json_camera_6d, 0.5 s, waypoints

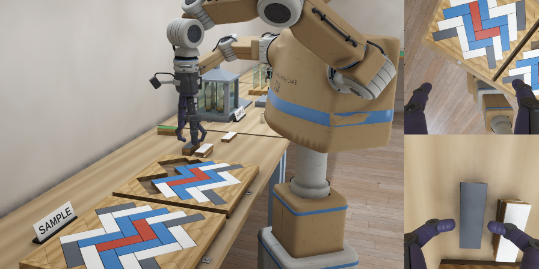R -48 36 1900, 1 95 30, 94 9 -33, 46, tips 0 -32 131, 0 31 130. L -36 -9 1073, 1 96 30, -25 -28 92, 126, tips 0 75 146, 0 -74 147. Base. Camera 638, -1 -96 -30
{"right": {"position": [-0.048, 0.036, 1.900], "rotation": [0.340, -0.284, 0.896, 0.940, 0.091, -0.328], "gripper": 0.046, "thumb": [0.000, -0.032, 0.131], "index": [0.000, 0.031, 0.130]}, "left": {"position": [-0.036, -0.009, 1.073], "rotation": [-0.967, 0.084, -0.239, -0.253, -0.283, 0.925], "gripper": 0.126, "thumb": [0.000, 0.075, 0.146], "index": [0.000, -0.074, 0.147]}, "base": [0.000, 0.000, 0.000]}

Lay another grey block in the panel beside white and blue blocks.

{"right": {"position": [-0.047, 0.048, 1.904], "rotation": [0.360, -0.280, 0.890, 0.933, 0.099, -0.346], "gripper": 0.046, "thumb": [0.000, -0.031, 0.131], "index": [0.000, 0.030, 0.130]}, "left": {"position": [-0.036, -0.009, 1.073], "rotation": [-0.967, 0.084, -0.239, -0.253, -0.283, 0.925], "gripper": 0.126, "thumb": [0.000, 0.075, 0.146], "index": [0.000, -0.074, 0.147]}, "base": [0.000, 0.000, 0.000]}
